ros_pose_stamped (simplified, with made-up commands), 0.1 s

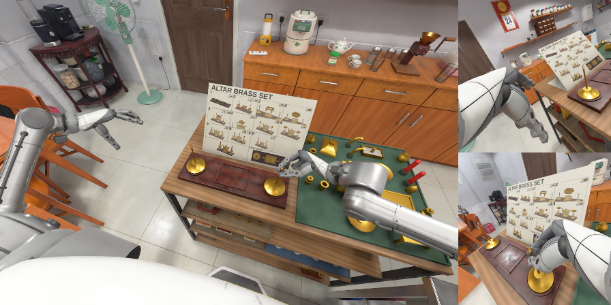R 505 -46 131, -25 70 -67, 94 34 1, 0, tips 17 41 133, 26 56 135, 7 56 134, -11 47 60. L 466 524 177, 25 -38 -89, -88 30 -38, 104, tips 9 10 133, 25 -112 135, 6 -113 135, -11 -113 131. Base. Camera 126 25 651, 60 19 -77, 30 -95 0
right_pose: {position: {x: 0.5050, y: -0.0456, z: 0.1309}, orientation: {x: -0.523, y: -0.748, z: -0.236, w: 0.333}}
right_gripper: {position: 0.0000}
right_thumb: {thumb_x: 0.0170, thumb_y: 0.0405, thumb_z: 0.1334}
right_index: {index_x: 0.0258, index_y: 0.0559, index_z: 0.1352}
right_middle: {middle_x: 0.0068, middle_y: 0.0561, middle_z: 0.1345}
right_ring: {ring_x: -0.0108, ring_y: 0.0467, ring_z: 0.0603}
left_pose: {position: {x: 0.4660, y: 0.5240, z: 0.1772}, orientation: {x: 0.543, y: -0.806, z: 0.234, w: 0.002}}
left_gripper: {position: 0.1037}
left_thumb: {thumb_x: 0.0088, thumb_y: 0.0100, thumb_z: 0.1331}
left_index: {index_x: 0.0249, index_y: -0.1124, index_z: 0.1349}
left_middle: {middle_x: 0.0065, middle_y: -0.1126, middle_z: 0.1353}
left_ring: {ring_x: -0.0113, ring_y: -0.1132, ring_z: 0.1313}
base: {forward: 0.0000, left: 0.0000, turn_left: 0.000}

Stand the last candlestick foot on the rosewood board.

right_pose: {position: {x: 0.5053, y: -0.0458, z: 0.1305}, orientation: {x: -0.523, y: -0.748, z: -0.236, w: 0.334}}
right_thumb: {thumb_x: 0.0170, thumb_y: 0.0399, thumb_z: 0.1333}
right_index: {index_x: 0.0256, index_y: 0.0560, index_z: 0.1354}
right_middle: {middle_x: 0.0071, middle_y: 0.0565, middle_z: 0.1348}
left_pose: {position: {x: 0.4661, y: 0.5238, z: 0.1772}, orientation: {x: 0.543, y: -0.806, z: 0.234, w: 0.002}}
